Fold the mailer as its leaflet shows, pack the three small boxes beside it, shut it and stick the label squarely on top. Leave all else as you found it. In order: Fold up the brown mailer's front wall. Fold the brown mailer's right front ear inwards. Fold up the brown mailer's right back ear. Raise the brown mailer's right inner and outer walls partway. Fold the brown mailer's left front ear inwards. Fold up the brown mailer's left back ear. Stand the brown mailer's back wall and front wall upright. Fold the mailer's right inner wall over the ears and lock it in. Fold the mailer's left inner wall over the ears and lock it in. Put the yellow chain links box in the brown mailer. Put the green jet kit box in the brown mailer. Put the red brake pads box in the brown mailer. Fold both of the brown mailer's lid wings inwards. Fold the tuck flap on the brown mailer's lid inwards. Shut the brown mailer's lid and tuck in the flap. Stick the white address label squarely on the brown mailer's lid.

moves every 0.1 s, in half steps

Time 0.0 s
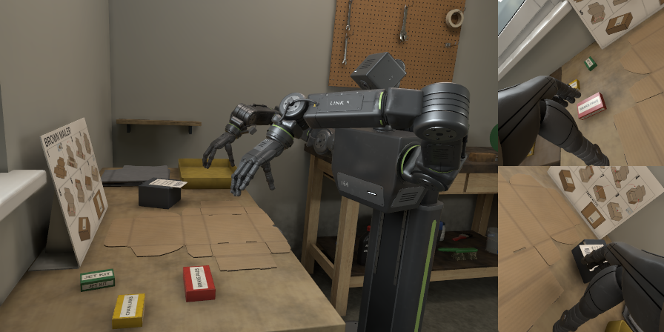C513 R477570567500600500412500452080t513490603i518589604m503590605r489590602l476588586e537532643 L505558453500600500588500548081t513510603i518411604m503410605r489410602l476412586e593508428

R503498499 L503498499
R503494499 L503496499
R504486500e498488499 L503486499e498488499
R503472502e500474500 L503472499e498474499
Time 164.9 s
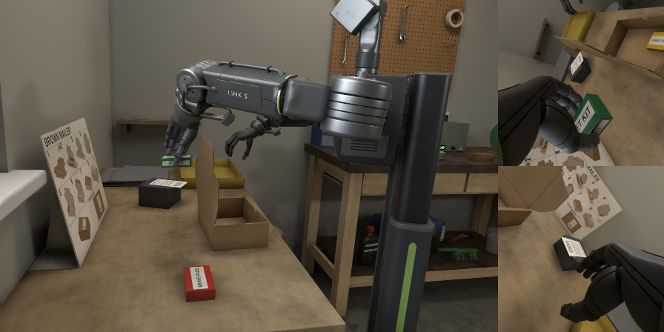C513 R491564586472596498416475451048t512509604i518570606m503570605r489570602l477572592e583528643 L464539451465594498506500400037t513486604i518436605m503435605r489439602l477430592e541507393

L633386590501534498500
L617406578501530498500
L594430562501524498500
L561458538t499489499m501505499l500501500
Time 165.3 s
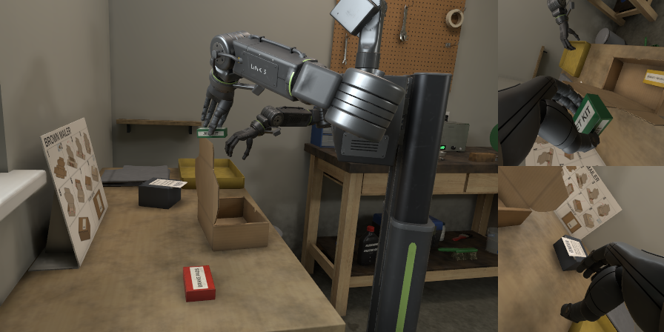C513 R491564586472596498416475451048t512509604i518570606m503570605r489570602l477572592e583528643 L481525463465594502492499400037t513486604i518436605m503435605r489439602l477430592e544505392

hold
L516492509501504498500
hold
L503498502
hold
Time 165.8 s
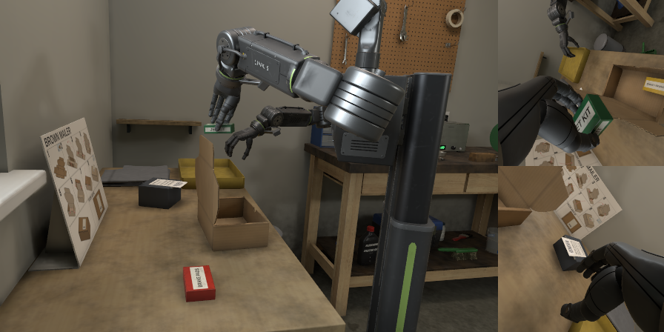C513 R491564586472596498416475451048t512509604i518570606m503570605r489570602l477572592e583528643 L484524465466594504489500401038t513486605i518436605m504436605r489439602l477431592e544505392

B500500501
B497496509
B491490523
B484482540
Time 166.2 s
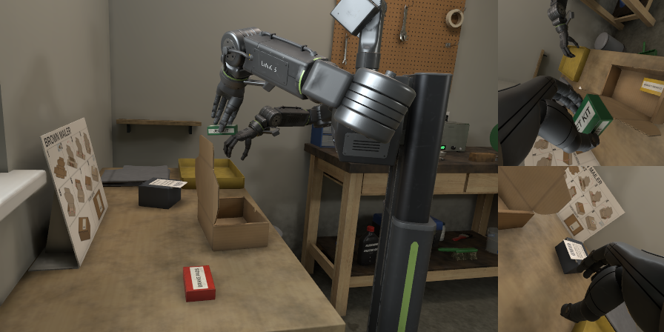C513 R490565583473596497418475448048t512509604i518570606m503570605r489570602l477572592e581528644 L487524462466594503493500400038t513486605i518436605m504436605r489439602l477431592e549505392

B479476555
B475470566
B473467571
B473467572
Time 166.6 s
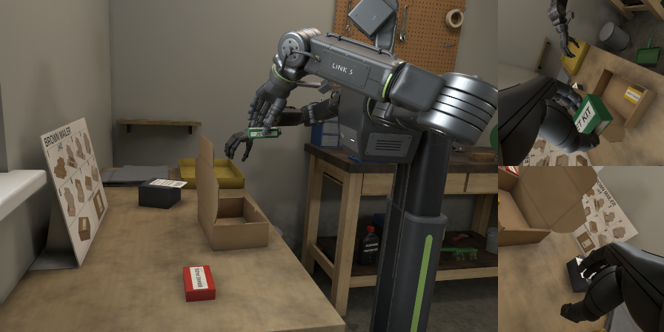C513 R492564574473596492430475434048t512509604i518570606m503570605r489570602l477572592e570528649 L512524454466594496512500401038t513486605i518436605m504436605r489439602l477431592e582505395

B475469569
Lt500488498r501500500l500501500 B478473562
B482478550
B487485534
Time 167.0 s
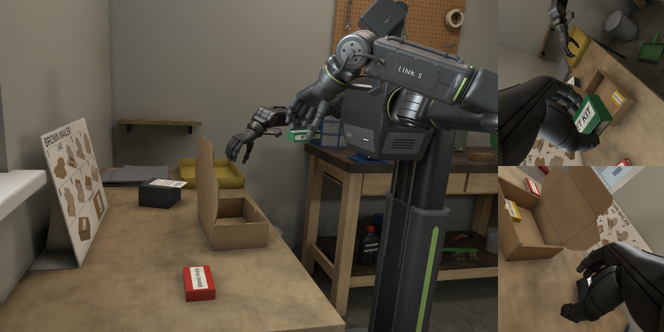C513 R494564566475596488441475424048t512509604i518570606m503570605r489570602l477572592e558528652 L531524451467594491527500404037t513486605i518436605m504435605r490439602l477432592e614505405

B493493517
hold
hold
hold
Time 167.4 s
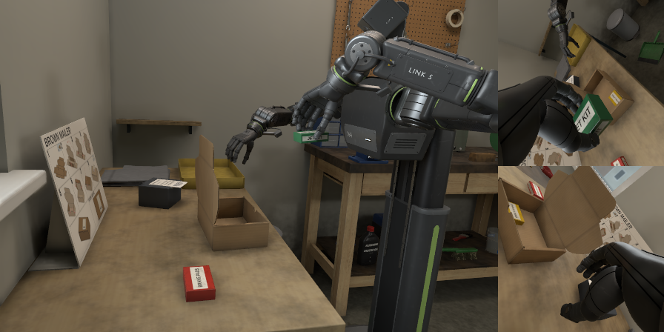C513 R494564564475596487443475422048t512509604i518570606m503570605r489570602l477572592e556528653 L535524450467594490530500404037t513486605i518436605m504435605r490439602l477432592e619505407

hold
hold
Lt501488498i499506500m499505499l500501500
hold
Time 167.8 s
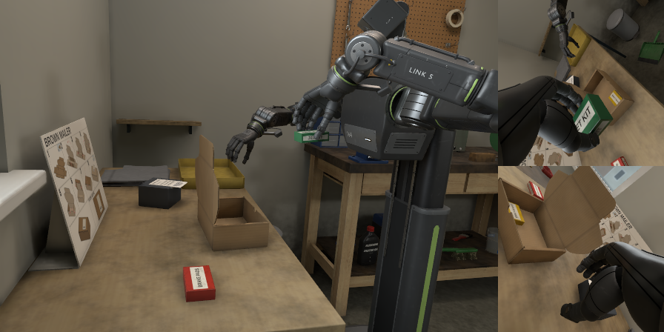C513 R494564564475596487443475422048t512509604i518570606m503570605r489570602l477572592e556528653 L535524450467594490529500404037t513485605i518436605m503435606r490439602l477433592e619505407

hold
L461520531
L421542563
L387578589
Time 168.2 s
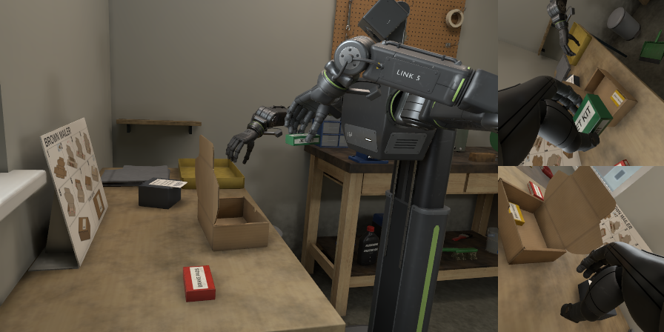C513 R494564564475596487443475422048t512509604i518570606m503570605r489570602l477572592e556528653 L529527455468594490530500404037t513485605i517436606m503435606r490439602l477433592e615504407

L374608600
L374632600
L379644600e348520534
L385650597501498503500i500507499r500499501l500501500e351528545
